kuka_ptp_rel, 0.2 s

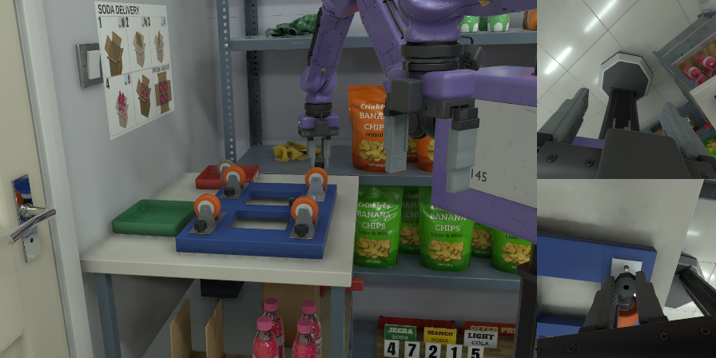R joints 165 16 -89 124 36 -49 -162, 86 -593 98, 0 0 -100, -93 36 0, 25. L joints 143 29 72 112 104 101 -138, 355 46 265, 0 0 -100, 0 -100 0, 94. Torso joints 733. Base. Camera 822 514 447, -45 -85 -28, -88 48 -3

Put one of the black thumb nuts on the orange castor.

R: PTP_REL {A1 0.07, A2 0.04, A3 -0.08, A4 -0.02, A5 -0.03, A6 0.00, A7 -0.06}
R: GRIP(0.3)
L: PTP_REL {A1 0.05, A2 0.01, A3 0.05, A4 0.07, A5 0.02, A6 0.00, A7 0.08}
